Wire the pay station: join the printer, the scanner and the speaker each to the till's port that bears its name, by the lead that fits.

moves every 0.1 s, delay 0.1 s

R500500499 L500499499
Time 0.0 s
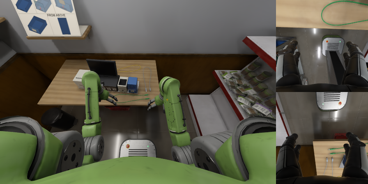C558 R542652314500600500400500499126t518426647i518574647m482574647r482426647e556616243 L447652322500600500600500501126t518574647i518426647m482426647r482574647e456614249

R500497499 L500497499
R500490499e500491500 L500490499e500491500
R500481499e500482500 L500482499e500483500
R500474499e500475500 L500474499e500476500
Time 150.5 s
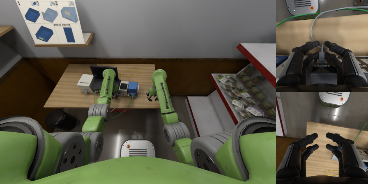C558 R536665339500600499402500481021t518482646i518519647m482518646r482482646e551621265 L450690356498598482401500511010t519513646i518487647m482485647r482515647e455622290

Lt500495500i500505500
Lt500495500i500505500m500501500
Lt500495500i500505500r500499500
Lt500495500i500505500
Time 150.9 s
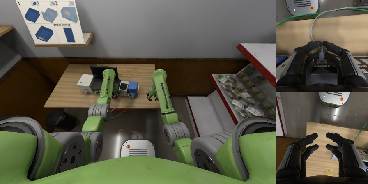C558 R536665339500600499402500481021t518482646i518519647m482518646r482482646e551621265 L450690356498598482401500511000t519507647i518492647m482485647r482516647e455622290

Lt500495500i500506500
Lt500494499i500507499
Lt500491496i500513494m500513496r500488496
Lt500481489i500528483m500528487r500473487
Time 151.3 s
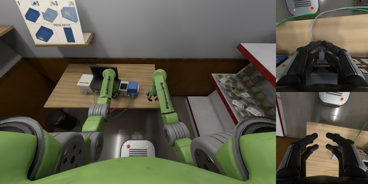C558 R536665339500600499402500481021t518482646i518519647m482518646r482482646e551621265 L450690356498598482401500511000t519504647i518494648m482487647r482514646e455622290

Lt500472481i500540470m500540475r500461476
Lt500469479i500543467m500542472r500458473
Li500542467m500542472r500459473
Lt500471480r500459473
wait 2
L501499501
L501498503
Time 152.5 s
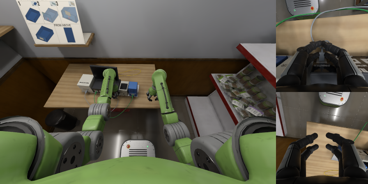C558 R536665339500600500402500481021t518482646i518519647m482518646r482482646e551621266 L450690357497598481401500511000t519503647i518494648m482487647r482513646e455621292

hold
L501498502
L500498500
L500499498
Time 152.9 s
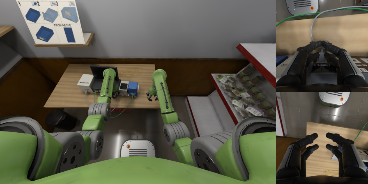C558 R536665339500600499402500481021t518482646i518519647m482518646r482482646e551621266 L450690356498598482401500511000t519503646i518494648m482487647r482513646e455621291

L500499497
hold
hold
hold
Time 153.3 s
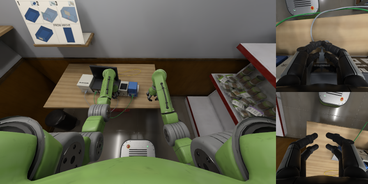C558 R536665339500600499402500481021t518482646i518519647m482518646r482482646e551621265 L450690356498598482401500511000t519503646i518494648m482487647r482513646e455621290

hold
Li500542468
Lt500481487i500531478m500532481r500469482
Lt500500496i500507493m500512494r500488495
Lt500514500i500489499m500496500r500504500
Lt500516501i500486500m500494500r500506500
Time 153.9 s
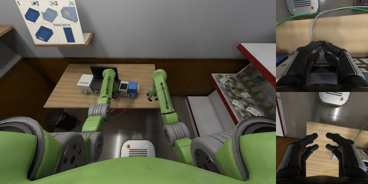C558 R536665339500600499402500481021t518482646i518519647m482518646r482482646e551621265 L450690356498598482401500511000t519507645i518494645m482486647r482514646e454621290

Lt500512502m500494500r500506500
Lm500495500r500505500
Lm500498500r500501500
R499499499501499500500 L500497499
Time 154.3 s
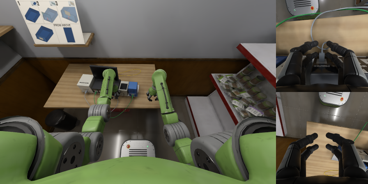C558 R536665339500600499402500481021t518482646i518519647m482518646r482482646e551621265 L450690356498598482401500511022t519519647i518481647m482480647r482520646e455622290

R490494500503492500500 L500486497m500501500
R480488500505484501500 L499472493
R470481500507477503500 L491463484501499500500
R464478499508473504500 L481461474501499500500
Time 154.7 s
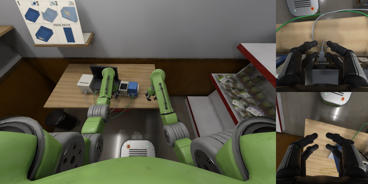C558 R530662339499600504406500467021t518482646i518519647m482518646r482482646e549621264 L449683354498598483401499511022t519519647i518481647m482481647r482519646e454620286

R463478499508472504500 L467468468503498499500
R466480499507474505500 L456476467504497499500
R473484500505479505500 L449482467504496500500
R480488501504485504500 L448483468504496500500
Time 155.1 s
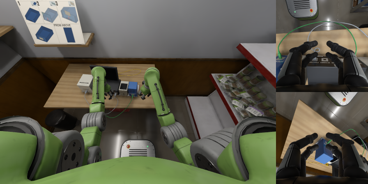C558 R514653340488598513427500432021t518482646i518519647m482518646r482482646e547621265 L433670341499599489400500507022t519519647i518481647m482481647r482519646e450619273

R490494501502492502500 L448485469504497500500
L449485469505497500500
R501499499 L454486470504497500500
L460488473503497501500
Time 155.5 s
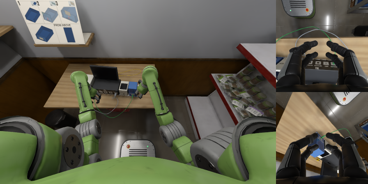C558 R512651340486598513432500426021t518482646i518519647m482518646r482482646e547621266 L414665330500600496400500503022t519519647i518481647m482481647r482519646e446620263

L469490479503498501500
L477492485502498501500
L487495491
hold
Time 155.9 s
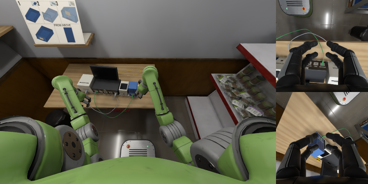C558 R512651340485598513432500427021t518482646i518519647m482518646r482482646e547621266 L402661322500600500400500500022t519519647i518481647m482481647r482519646e444619261

hold
hold
hold
hold
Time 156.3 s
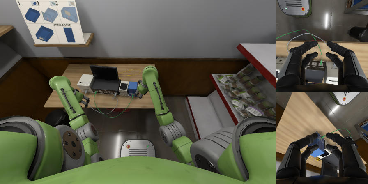C558 R512651340486598513432500427021t518482646i518519647m482518646r482482646e547621266 L402661322499600499400499499022t519519647i518481647m482481647r482519646e444619261

L501499499501500500500 B502499501
B507498505
L501500499 B515496510
B523493516
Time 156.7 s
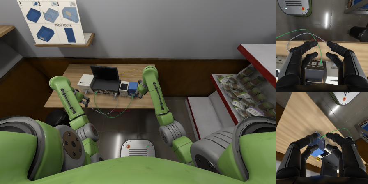C557 R512651341486598514432500427021t518482646i518519647m482518646r482482646e547621267 L402661323500600500400500499022t519519647i518481647m482481647r482519646e444620262

B530491521
B537489526
B544488530
B550486534
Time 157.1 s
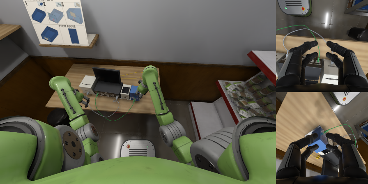C557 R512651341485598514432500427021t518482646i518519647m482518646r482482646e546621264 L402661322500600500400500499022t519519647i518481647m482481647r482519646e444620260

B554485537
B557484540
B559484541
B560484542
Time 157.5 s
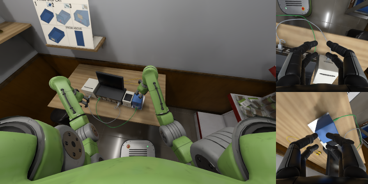C558 R512651341485598513432500427021t518482646i518519647m482518646r482482646e547621266 L402661322500600500400500499022t519519647i518481647m482481647r482519646e444620261

B560484542
B559484541
B557484539
B554485537
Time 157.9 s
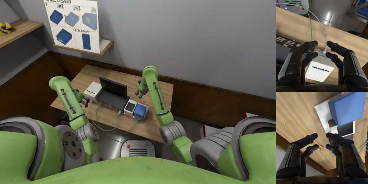C558 R512652340486598513432500427021t518482646i518519647m482518646r482482646e546621262 L402661322500600500400500499022t519519647i518481647m482481647r482519646e444620258

B549487534
B543488530
B537489526
B530491521
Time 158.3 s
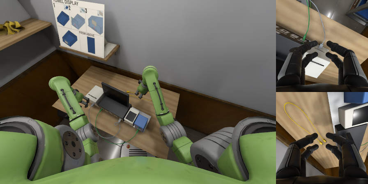C558 R512652339485598513432500427021t518482646i518519647m482518646r482482646e547621264 L402661321500600500400500499022t519519647i518481647m482481647r482519646e444620259

B523494516
B514496510
B507498505
hold
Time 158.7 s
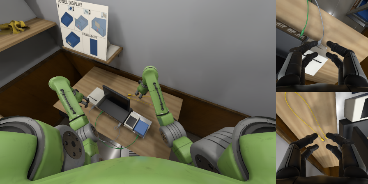C558 R512652339485598513432500427021t518482646i518519647m482518646r482482646e547621264 L402661321500600500400500499022t519519647i518481647m482481647r482519646e444620259

hold
hold
hold
hold
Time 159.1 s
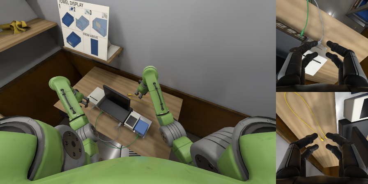C558 R512651340486598513432500427021t518482646i518519647m482518646r482482646e547621266 L402661322500600500400500499022t519519647i518481647m482481647r482519646e444620261

hold
hold
hold
hold
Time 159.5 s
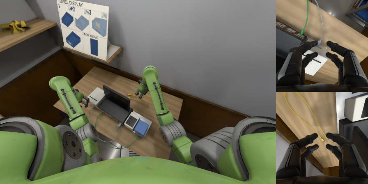C558 R512651340486598513432500427021t518482646i518519647m482518646r482482646e547621265 L402661322500600500400500499022t519519647i518481647m482481647r482519646e444620260

R491505503501495501500
R480512509502490503500
R470519514503484504500
R463523517504481505500
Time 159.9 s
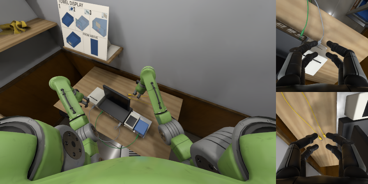C558 R504656344481597513442499419021t518482646i518519647m482518646r482482646e545623270 L402661322500600500400500499022t519519647i518481647m482481647r482519646e444620261

R458526519504478506500
R456527519504477507500
R457528519504478507500
R459528518504479507500
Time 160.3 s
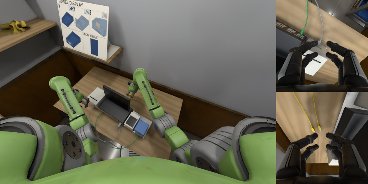C558 R486667351469595509470499405021t518482646i518519647m482518646r482482646e539625278 L402661322500600500400500499022t519519647i518481647m482481647r482519646e445620261

R467529515503483507500
R475529511502487506500
R486527506502492503500
R495523502
